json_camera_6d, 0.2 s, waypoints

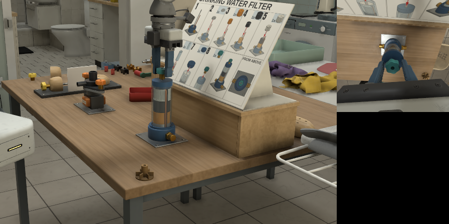R -17 -115 1353, -2 96 30, 65 24 -73, 42. Base. Camera 496, 1 -95 -30
{"arm": {"position": [-0.017, -0.115, 1.353], "rotation": [0.764, -0.174, 0.622, 0.645, 0.240, -0.725], "gripper": 0.042}, "base": [0.000, 0.000, 0.000]}

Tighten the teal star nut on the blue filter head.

{"arm": {"position": [-0.017, -0.115, 1.353], "rotation": [0.358, -0.273, 0.893, 0.933, 0.127, -0.336], "gripper": 0.042}, "base": [0.000, 0.000, -0.001]}
